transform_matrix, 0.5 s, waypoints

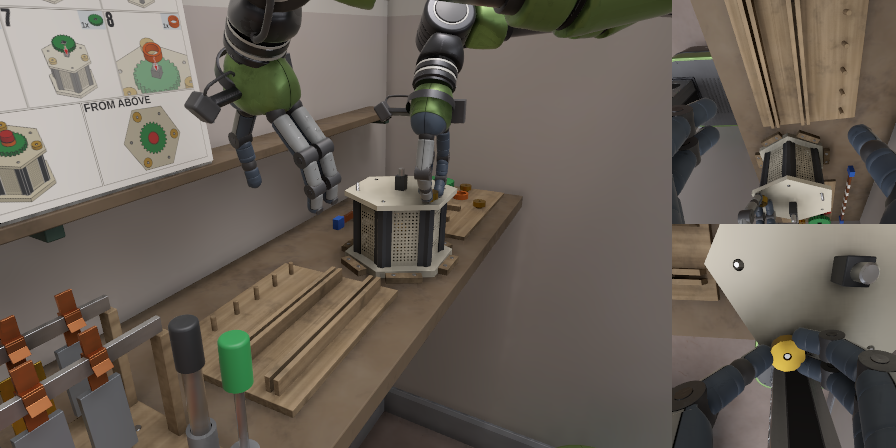R 415 152 138, 0 -3 -100, 23 -97 3, 14, tips 0 -16 144, 12 15 146, -12 16 146. L 475 402 202, -3 -21 -98, 99 -14 0, 99, tips 0 59 146, 12 -58 147, -12 -57 147. Base. Camera 134 777 351, 55 -75 -36, -81 -58 -3
right matrix: 0.972 0.233 0.000 0.415 0.233 -0.972 -0.028 0.152 -0.007 0.027 -1.000 0.138; gripper: 0.014; thumb: 0.000 -0.016 0.144; index: 0.012 0.015 0.146; middle: -0.012 0.016 0.146
left matrix: 0.140 0.990 -0.031 0.475 0.967 -0.143 -0.209 0.402 -0.211 -0.001 -0.977 0.202; gripper: 0.099; thumb: 0.000 0.059 0.146; index: 0.012 -0.058 0.147; middle: -0.012 -0.057 0.147
base: 0.000 0.000 0.000

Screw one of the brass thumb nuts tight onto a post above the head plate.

right matrix: 0.975 0.224 0.001 0.413 0.224 -0.974 -0.027 0.151 -0.005 0.026 -1.000 0.138; gripper: 0.017; thumb: 0.000 -0.018 0.144; index: 0.012 0.017 0.146; middle: -0.012 0.018 0.147
left gripper: 0.100; middle: -0.012 -0.058 0.147
